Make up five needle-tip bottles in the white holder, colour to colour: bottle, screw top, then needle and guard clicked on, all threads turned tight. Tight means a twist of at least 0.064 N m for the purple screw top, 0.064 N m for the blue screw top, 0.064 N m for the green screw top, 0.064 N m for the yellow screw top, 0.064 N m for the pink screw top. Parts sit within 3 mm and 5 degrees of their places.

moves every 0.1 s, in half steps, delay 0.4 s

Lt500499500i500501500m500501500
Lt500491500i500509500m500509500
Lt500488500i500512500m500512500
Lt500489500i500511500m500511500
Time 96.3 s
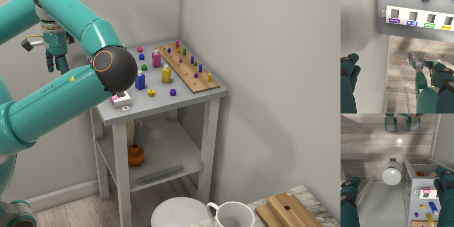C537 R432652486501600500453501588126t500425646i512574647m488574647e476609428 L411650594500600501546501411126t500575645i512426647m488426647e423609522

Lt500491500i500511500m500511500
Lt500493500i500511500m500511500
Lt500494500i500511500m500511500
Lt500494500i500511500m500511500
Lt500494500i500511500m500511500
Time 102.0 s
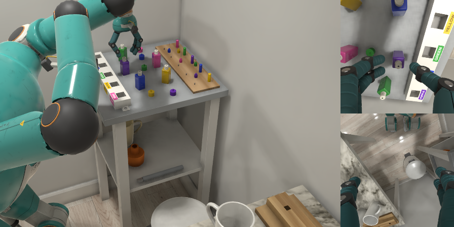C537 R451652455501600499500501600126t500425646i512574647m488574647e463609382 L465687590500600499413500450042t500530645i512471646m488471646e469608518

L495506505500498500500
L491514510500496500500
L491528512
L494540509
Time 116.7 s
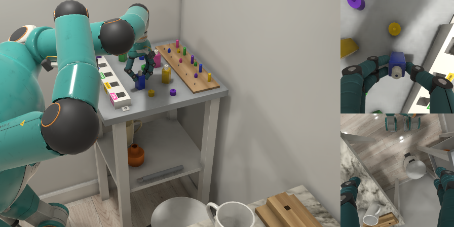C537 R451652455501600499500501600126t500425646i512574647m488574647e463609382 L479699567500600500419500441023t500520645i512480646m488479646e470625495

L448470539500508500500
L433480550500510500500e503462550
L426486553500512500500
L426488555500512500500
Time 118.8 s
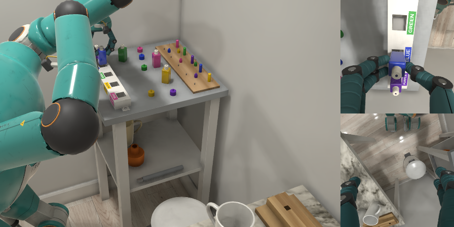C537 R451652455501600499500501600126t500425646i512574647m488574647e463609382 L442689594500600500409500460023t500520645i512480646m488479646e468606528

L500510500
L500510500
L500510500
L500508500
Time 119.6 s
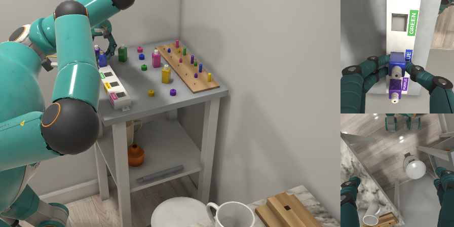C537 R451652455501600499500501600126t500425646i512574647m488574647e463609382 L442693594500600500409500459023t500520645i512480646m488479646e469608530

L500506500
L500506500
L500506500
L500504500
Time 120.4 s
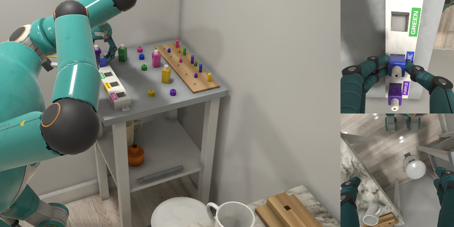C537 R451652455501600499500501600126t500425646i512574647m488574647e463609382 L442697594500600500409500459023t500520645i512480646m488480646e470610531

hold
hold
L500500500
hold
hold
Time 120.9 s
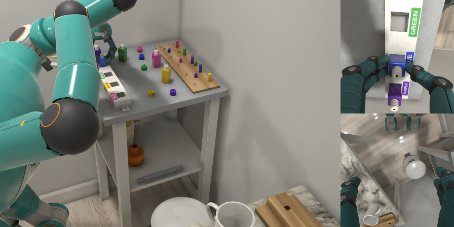C537 R451652455501600499500501600126t500425646i512574647m488574647e463609382 L442697594500600500409500459023t500520645i512480646m488480646e470610531

Lt500495499i500504499m500504499
Lt500501500i500501500m500501500
Lt500502500i500498500m500498500
Lt500502500i500497500m500497500
Lt500503500i500496500m500496500
Lt500508500i500492500m500492500
Lt500507500m500494500
Li500495500
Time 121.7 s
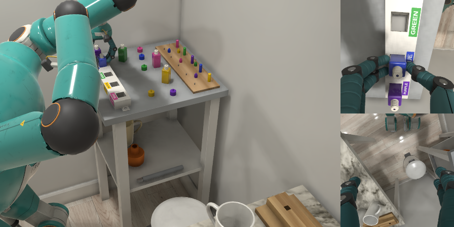C537 R451652455501600499500501600126t500425646i512574647m488574647e463609382 L442697594500600500409500459027t500522645i512479646m488479646e470610531

Lt500502500m500498500
hold
hold
hold
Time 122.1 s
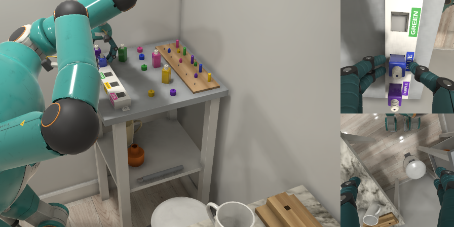C537 R451652455501600499500501600126t500425646i512574647m488574647e463609382 L442697594500600500409500459041t500530645i512471647m488471646e470610531

L500494500
L500484500
L500468500
L500450500
L511448515500492500500
L530462540500476500500
L546482560500462500500
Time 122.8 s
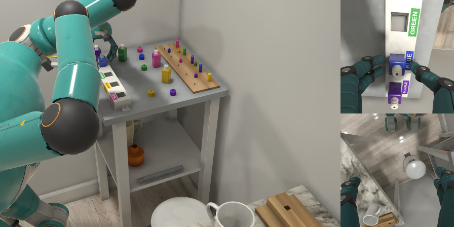C537 R451652455501600499500501600126t500425646i512574647m488574647e463609382 L441695594499600500409500459042t500530645i512471647m488471647e470609530

L554498570500450500500
L552508569500442500500
L547514564500440498500e511538552
L538518550500446498500e507532543
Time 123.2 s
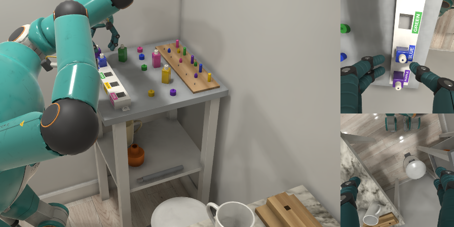C537 R451652455501600500500500600126t500425646i512574647m488574647e463609382 L444685598500600500413500451042t500530645i512471647m488471647e469608530

L522518530500456498500e507526524
L509514512500470500500e506518510
L503506503
hold
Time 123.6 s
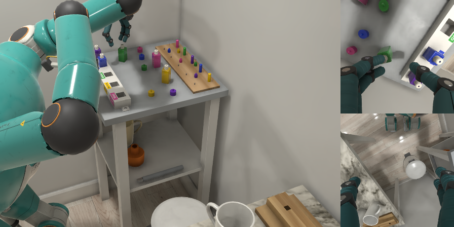C537 R452652455501600499500501600126t500425646i512574647m488574647e463609382 L456686613499600500440499420042t500530645i512471647m488471647e473617541

hold
L500506502500498498500
L498516502500494500500
L498526502
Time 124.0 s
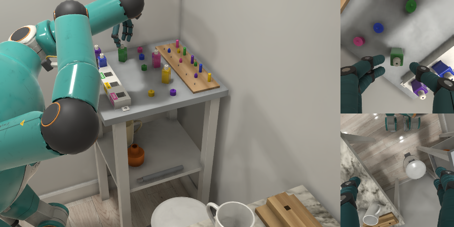C537 R451652455501600499500501600126t500425646i512574647m488574647e463609382 L459689617499600500459499409042t500530645i512471647m488471647e474621544

L500534500
L500532500
L500526500
L500518500
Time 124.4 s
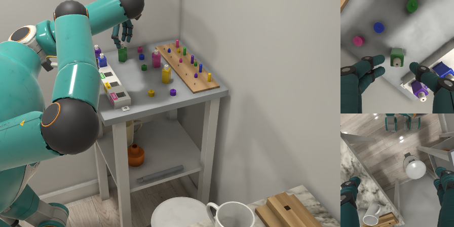C537 R451652455501600499500501600126t500425646i512574647m488574647e463609382 L459691617500600500461500408042t500530645i512471647m488471647e474622545

L500512500
hold
hold
hold
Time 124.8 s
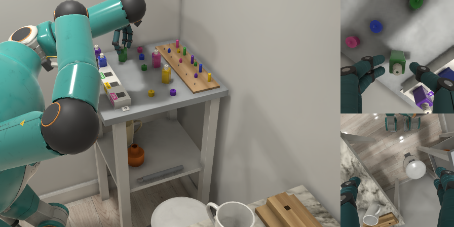C537 R451652455501600499500501600126t500425646i512574647m488574647e463609382 L459697617500600500462500408042t500530645i512471647m488471647e475626545

Lt500495500i500505500m500505500
hold
Lt500495500i500505500
Lt500495500i500505500m500505500
Lt500495500i500505500m500505500
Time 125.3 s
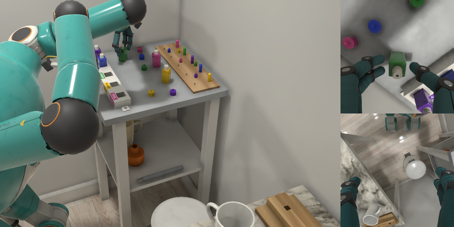C537 R451652455501600499500501600126t500425646i512574647m488574647e463609382 L459699617500600500462500408042t500530645i512471647m488471647e475627546

Lt500495500i500505500m500505500
Lt500495500i500505500m500505500
Lt500499500i500501500m500501500
Lt500495498i500503499m500503499
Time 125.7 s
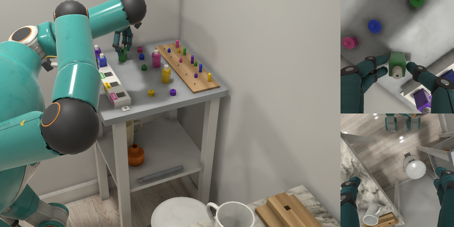C537 R451652455501600499500501600126t500425646i512574647m488574647e463609382 L459699617500600500462500408030t500524645i512477647m488477646e475626546

Lt500491497i500506498m500506498
Lt500488496i500508497m500508497
Lt500489496
Lt500489496i500509497m500509497
hold
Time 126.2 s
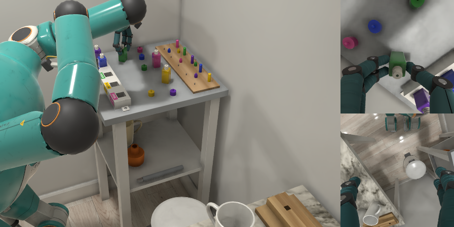C537 R451652455501600499500501600126t500425646i512574647m488574647e463609382 L459699617500600500462500408025t500521646i512479647m488479647e475626546

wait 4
L500498500
hold
L500490500
L500478500
L497466487500506500500
L492456465500518500500e494464464
L485456441500530500500e493456443
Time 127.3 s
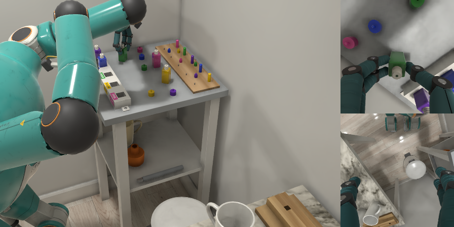C537 R451652455501600499500501600126t500425646i512574647m488574647e463609382 L459699617500600500462500408023t500520645i512480646m488480646e475626546

L479466419500540500500e493458423
L476480406500546500500e489462411
L475492402500548500500e486468409
L477496404500548500500e481474412
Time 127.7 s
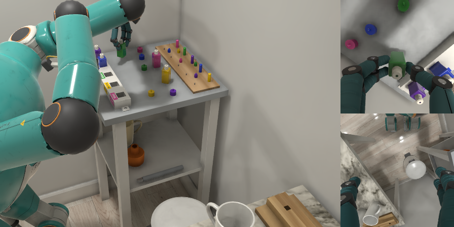C537 R451652455500600499500501600126t500425646i512574647m488574647e463609382 L457691612500600500453500412023t500520645i512480646m488480646e475622542

L477498411500546500500e476476417
L482504428500542502500e478484435
L489510457500536502500
L496512481498524502500
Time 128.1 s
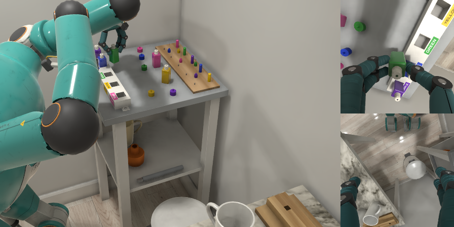C537 R451652455501600499500501600126t500425646i512574647m488574647e463609382 L452687591501600501426501433023t500520645i512480646m488480646e472613523

L499508494
hold
hold
hold
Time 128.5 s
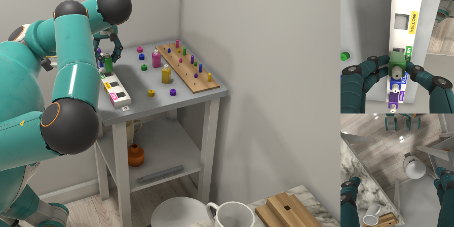C537 R451652455501600499500501600126t500425646i512574647m488574647e463609382 L449688578500600501409500458023t500520645i512480646m488480646e468609508

hold
L498504500
L498508500
L500510500
L500510500
L500508500
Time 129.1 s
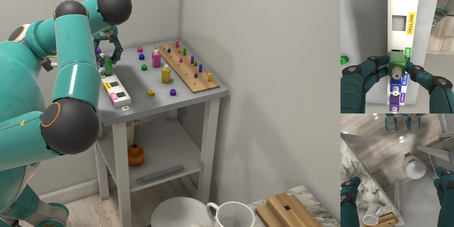C537 R451652455501600499500501600126t500425646i512574647m488574647e463609382 L449689577500600500409500459023t500520645i512480646m488480646e468609508

L500508500
L500510500
L500510500
L500510500
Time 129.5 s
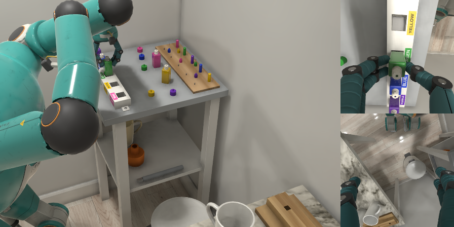C537 R451652455501600499500501600126t500425646i512574647m488574647e463609382 L449691577500600500409500459023t500520645i512480646m488480646e468610509

L500508500
L500508500
L500510500
L500510500
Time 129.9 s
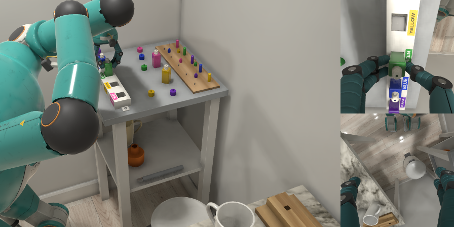C537 R451652455501600499500501600126t500425646i512574647m488574647e463609382 L449693577500600500409500459023t500520645i512480646m488480646e469611509

L500508500
L500506500
L500504500
L500504500
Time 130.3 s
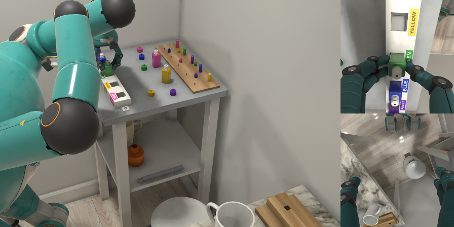C537 R451652455501600499500501600126t500425646i512574647m488574647e463609382 L449695577500600500409500459023t500520645i512480646m488480646e470613510

L500506500
L500506500
hold
L500500500
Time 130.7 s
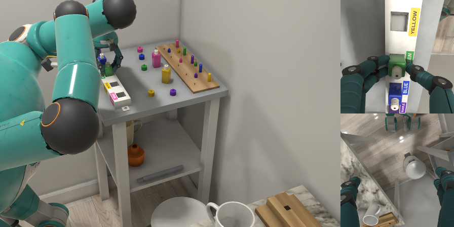C537 R451652455501600499500501600126t500425646i512574647m488574647e463609382 L449697577500600500409500459023t500520645i512480646m488480646e470613510

hold
hold
hold
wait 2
Lt500495498i500504499m500504499
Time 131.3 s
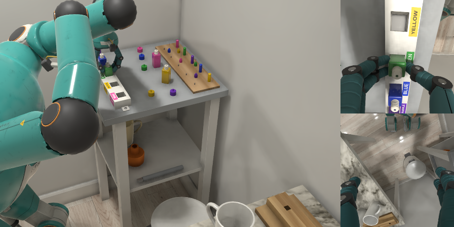C537 R451652455501600499500501600126t500425646i512574647m488574647e463609382 L449697577500600500409500459024t500521645i512480646m488480646e471614510

Lt500499500i500501500m500501500
Lt500501500i500498500m500498500
Lt500503500i500497500m500497500
Lt500504500i500496500m500496500
L500500500t500509500i500492500m500492500
Lt500507500i500494500m500494500
hold
Li500498500m500498500
Lt500501500
hold
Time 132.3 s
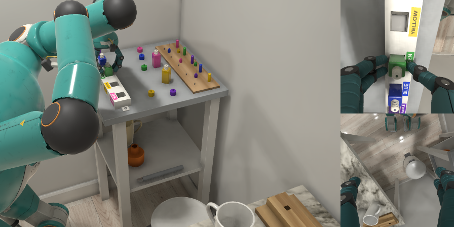C537 R451652455501600499500501600126t500425646i512574647m488574647e463609382 L449697577500600500409500459036t500527646i512474647m488474647e471614510

hold
L500494500
L500482500
L500466500
L500452500
L522452501500506500500
L562462500500514500500
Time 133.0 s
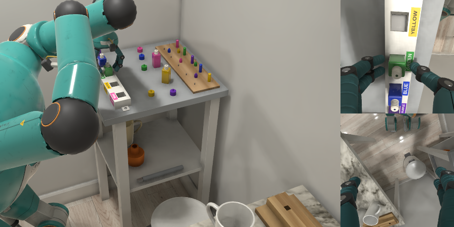C537 R451652455501600499500501600126t500425646i512574647m488574647e463609382 L449697577500600500409500459043t500530645i512471647m488471647e470613510

L590476500500524500500
L596490501500532500500
L596500501500536498500e504508499
L596504501500538498500e505506505
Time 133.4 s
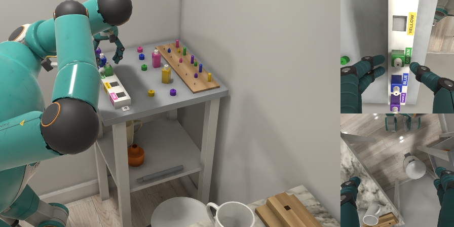C537 R451652455501600499500501600126t500425646i512574647m488574647e463609382 L451687577500600500408500461043t500530645i512471647m488471647e468610507

L596506501500538498500e510512510
L596508501500536498500e512516517
L592508503500536498500e513514524
L586508501500538498500
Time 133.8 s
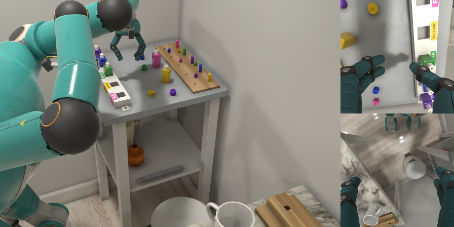C537 R451652455501600499500501600126t500425646i512574647m488574647e463609382 L471684578500600500402500483043t500530645i512471647m488471647e468612504

L567510501500534498500
L539516501500526500500
L518514500500518500500
hold
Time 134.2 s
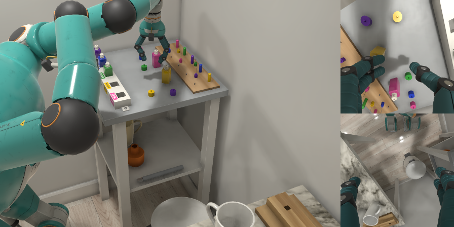C537 R451652455500600499500501600126t500425646i512574647m488574647e463609382 L492686578500600500401500511043t500530645i512471647m488471647e471615507

L500500500498502498500
hold
hold
L500508500500496500500
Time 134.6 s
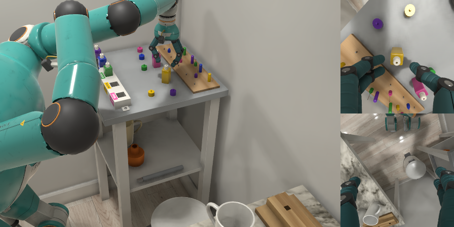C537 R451652455501600499500501600126t500425646i512574647m488574647e463609382 L503689578499600501405499532043t500530645i512471647m488471647e473618511

L498516502500494500500
L498526502
L500532500
L500534500
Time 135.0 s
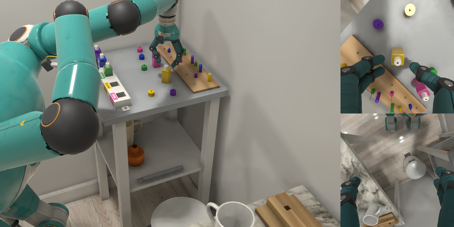C537 R451652455501600499500501600126t500425646i512574647m488574647e463609382 L503689578500600500406500533043t500530645i512471647m488471647e473618511

L500528500e504510501
L500518500e502502502
L500510500
L498506500
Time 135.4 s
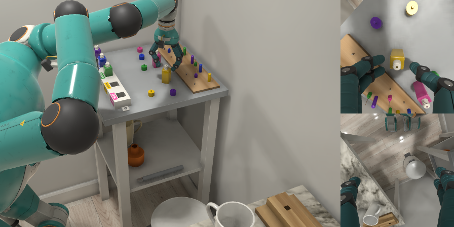C537 R451652455501600499500501600126t500425646i512574647m488574647e463609382 L502694579500600500405500530043t500530645i512471647m488471647e474621511

hold
hold
hold
Lt500495500i500505500m500505500
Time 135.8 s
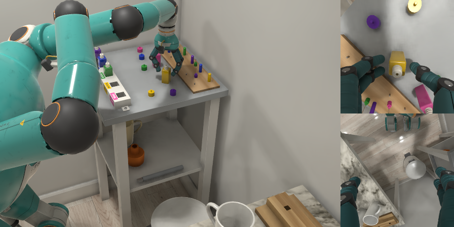C537 R451652455501600499500501600126t500425646i512574647m488574647e463609382 L503698578500600500405500530043t500530645i512471647m488471647e475622511

L502500500
Lt500495500i500505500m500505500
Lt500495500i500505500m500505500
Lt500495500i500505500m500505500
Lt500495500i500505500m500505500
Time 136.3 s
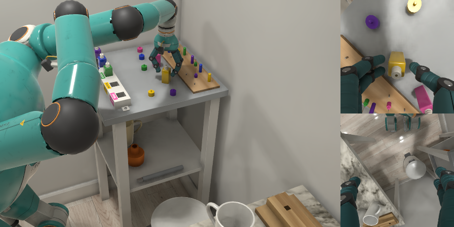C537 R451652455501600499500501600126t500425646i512574647m488574647e463609382 L502699578500600500405500530039t500529645i512472647m488472647e475623511

Lt500495500i500505500m500505500
Lt500500499i500502500m500501500
Lt500496498i500503499m500503499
Lt500492497i500505498m500506498
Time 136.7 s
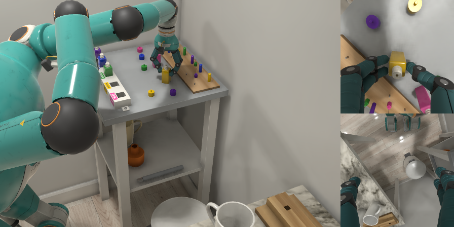C537 R451652455501600499500501600126t500425646i512574647m488574647e463609382 L503699578500600500405500530027t500523645i512478647m488478647e475623511

Lt500488496i500508497m500508497
hold
hold
hold
hold
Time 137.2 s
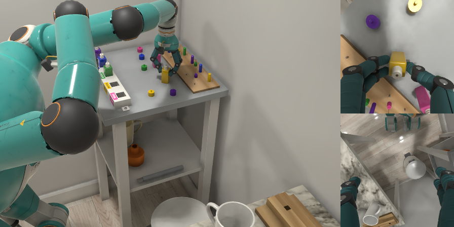C537 R451652455501600499500501600126t500425646i512574647m488574647e463609382 L503699578500600500405500530024t500521645i512480646m488480646e475623511

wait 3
L500498498
hold
L500492500
L500482500
L487476495500494500500
L464474488500486500500
L441476478502478500500
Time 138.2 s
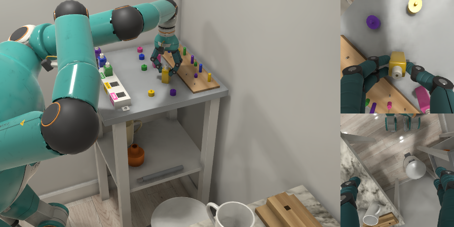C537 R451652455501600499500501600126t500425646i512574647m488574647e463609382 L503699578500600500405500530023t500521645i512480646m488480646e475623511

L422482472502470500500e475476455
L413484468500464502500
L411484467500464502500
L411484467500464502500
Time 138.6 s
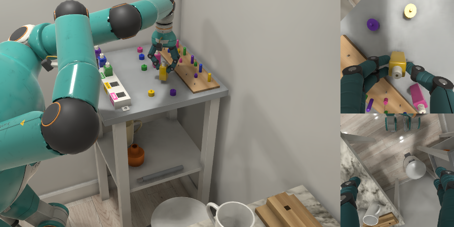C537 R452652455500600499500501600126t500425646i512574647m488574647e463609382 L499694577501600500403501525023t500521645i512480646m488480646e473620509

L411486467500464502500e472482461
L415488468500464502500e480498463
L420490472500464502500e492522463
L437498477500468502500
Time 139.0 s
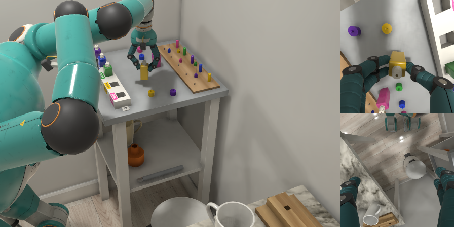C537 R451652455500600499500501600126t500425646i512574647m488574647e463609382 L478690569501600501400501497023t500521645i512480646m488480646e466615496

L462506485500474500500
L483508494500482500500
L494506499500492502500
hold
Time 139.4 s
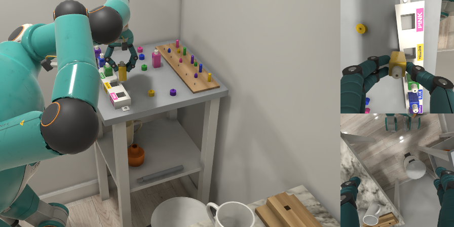C537 R451652455501600499500501600126t500425646i512574647m488574647e463609382 L462687563500600501404501472023t500521645i512480646m488480646e463615489

hold
hold
hold
L502504500500496500500
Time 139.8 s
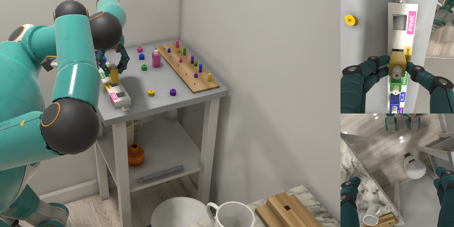C537 R451652455500600499500501600126t500425646i512574647m488574647e463609382 L456689561500600501409501459023t500521645i512480646m488480646e463617487

L502508498
L502510498
L500510500
L500510502
L500510500
